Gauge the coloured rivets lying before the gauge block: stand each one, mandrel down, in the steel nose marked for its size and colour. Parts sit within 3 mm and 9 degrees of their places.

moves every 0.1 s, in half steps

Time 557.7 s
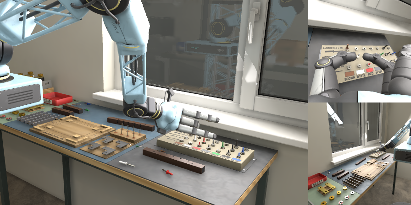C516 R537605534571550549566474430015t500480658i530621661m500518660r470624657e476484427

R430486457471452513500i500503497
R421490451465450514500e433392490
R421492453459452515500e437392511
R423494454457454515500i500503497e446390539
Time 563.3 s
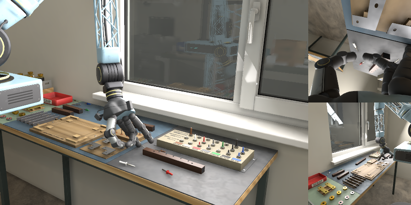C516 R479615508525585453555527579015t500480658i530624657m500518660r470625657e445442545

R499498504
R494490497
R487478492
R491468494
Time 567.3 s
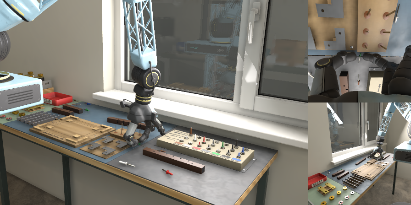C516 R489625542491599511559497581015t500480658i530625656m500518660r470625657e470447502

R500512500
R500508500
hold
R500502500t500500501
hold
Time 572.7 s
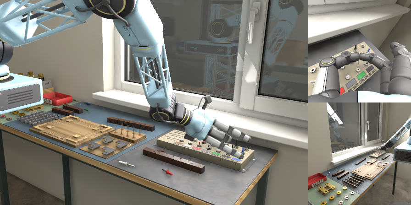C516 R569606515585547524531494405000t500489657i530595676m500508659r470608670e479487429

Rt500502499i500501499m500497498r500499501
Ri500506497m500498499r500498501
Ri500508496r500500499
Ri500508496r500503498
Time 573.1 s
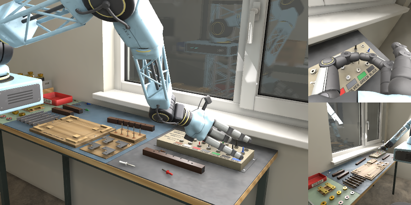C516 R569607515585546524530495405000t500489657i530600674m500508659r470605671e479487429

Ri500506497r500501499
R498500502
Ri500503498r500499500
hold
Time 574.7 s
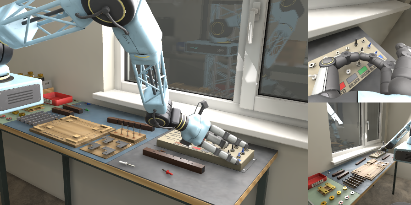C516 R566611514585547524530495405000t500489657i530607670m500508659r470607670e479490428

R487500496m500497499
R485500495i500499501m500496498r500498501
R485502493t500503498i500496503r500495503
R487502494i500493504m500494497r500492504
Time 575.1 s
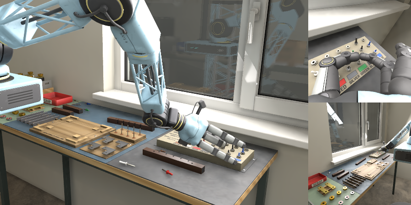C516 R563610513585547524530495405000t500489658i530606671m500509660r470605671e478489427

R487504494t500504498m500493496r500492504
Ri500495502r500493503
Rt500503498i500495502m500495497r500496502
Rt500502499i500500499m500497498r500502500
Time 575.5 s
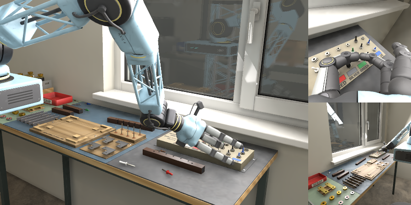C516 R562611512585547524530495405000t500489658i530598675m500509660r470597675e478490426

Ri500505498r500506498
Ri500507497r500507497
R500502500i500506497r500505497
R500504500i500504498r500504497
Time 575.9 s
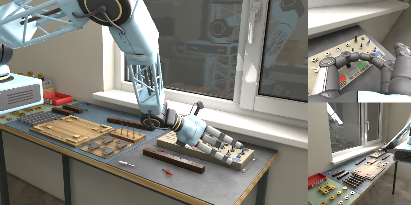C516 R562611513585547524530495405000t500489658i530604672m500509660r470604672e478490426

R500508500
R500508500i500502499
R500506500r500501499
hold
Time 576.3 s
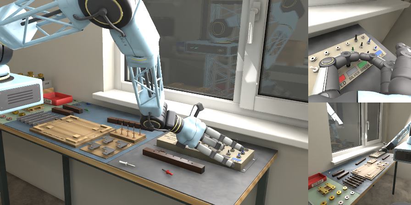C516 R562613513585547524530495405000t500489658i530607670m500509660r470606670e479491426

Rr500501500
hold
hold
R500500500t500501500i500509494m500499499r500508495
R500502500t500499500i500513491m500501500r500512491
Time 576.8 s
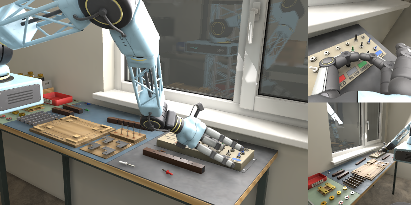C516 R562613513585547524530495405000t500489658i530609669m500509660r470609669e479491426

Rt500496500i500513490m500504500r500513490
Rt500492501i500509493m500507500r500509492
Rt500493500i500505495m500507500r500506495
R498498500t500495500i500503497
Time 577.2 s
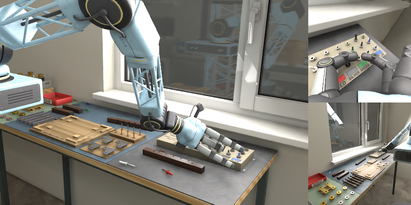C516 R562613512585547524530495405009t500483658i530622659m500515660r470622658e479491426

R496492501i500502498
R496482501
R494468501
R492462499e485468495
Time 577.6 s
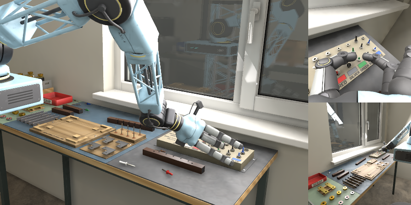C516 R561610513585547524530495405013t500481658i530624657m500517660r470624657e478488426

R494472499r500501500
hold
hold
R500500500
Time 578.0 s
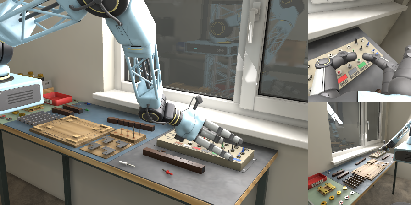C516 R560606513585547524530495405013t500480658i530624657m500517660r470624658e476485426

hold
hold
R495490507502496511500
R489482516506492521500
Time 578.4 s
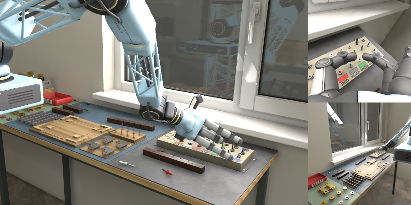C516 R560605513582550526532497405014t500480658i530624657m500517660r470623658e476484426

R476474532508490536500
R465480549510492546500
R454480565513494555500
R449482572514500559500
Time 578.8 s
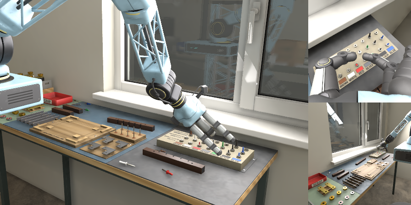C516 R553602522565568534535513407014t500480658i530624657m500517660r470623658e471466434

R454484563511502553500
R464490553507504542500
R471494539506506536500
R473496538506506536500
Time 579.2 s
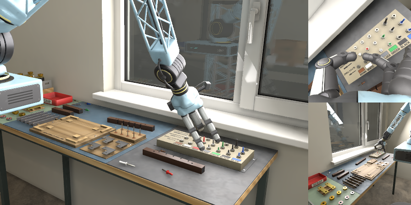C516 R544600534541583538524530408014t500480658i530624657m500517660r470623658e469451455

R475496538504508533500
R475496536503508531500
R476496534503508529500e489470610
R476498532503508529500e492484590
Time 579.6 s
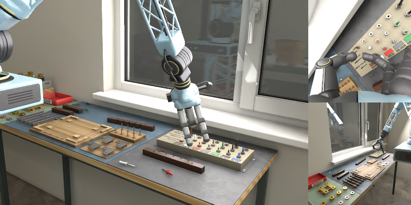C516 R539600541525589539512538408014t500480658i530624657m500517660r470623658e467443477

R473500538504510537500e499494583
R465502549504514547500e503504588
R460502554502518555500e510516591
R458508553500522559500e519530585
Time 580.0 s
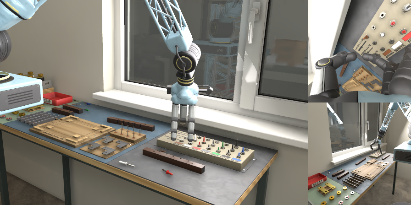C516 R531600551499591541488540409014t500480658i530624657m500517660r470623658e468443494

R461508548500520559500
R467514537498518555500
R477514524498516546500
R485514514498512534500
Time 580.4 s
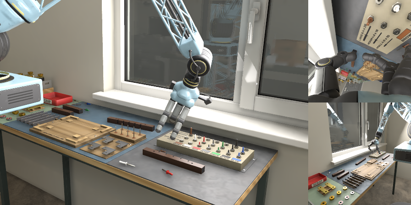C516 R524602558472587541464530412014t500480658i530624657m500517660r470623658e473451505

R491510506498508522500
hold
hold
hold
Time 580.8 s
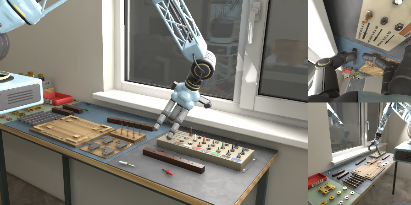C516 R523603558468585541460527413014t500480658i530624657m500517660r470623658e475455507

R483512491
R468524484
R459532478
R463532479
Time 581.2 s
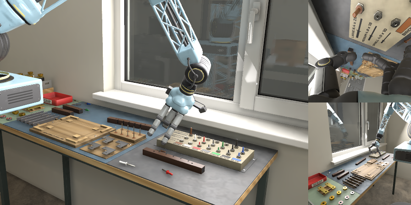C516 R517608555468585541460527413014t500480658i530624657m500517660r470623658e476455505

R471532483
R480530488
R485526493
R489520494
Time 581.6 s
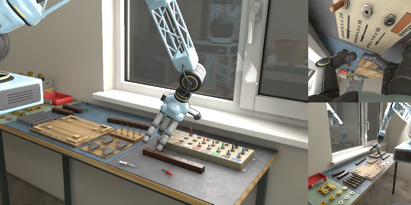C516 R513614553468585541460527413014t500480658i530624657m500517660r470623658e477457504

R492514497
R496512497
R498508500
hold
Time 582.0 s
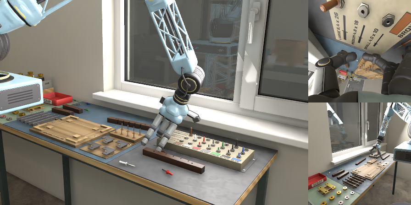C516 R513615553468586541460526412014t500480658i530625657m500517660r470623658e478458504

hold
hold
R500484500
R502468500
R517470509
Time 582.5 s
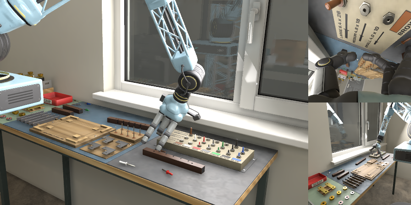C516 R513612553468586541460527412014t500480658i530625657m500517660r470623658e476456504

R528490515
R526510515
R511518506
R500514500
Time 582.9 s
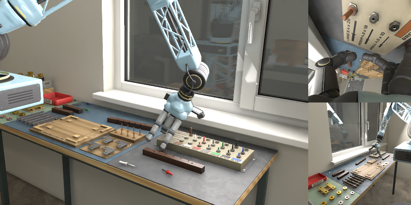C516 R517613555468585541460527412014t500480658i530625657m500517660r470623658e478458505

R498510500
R486504508
R473502517
R468500523
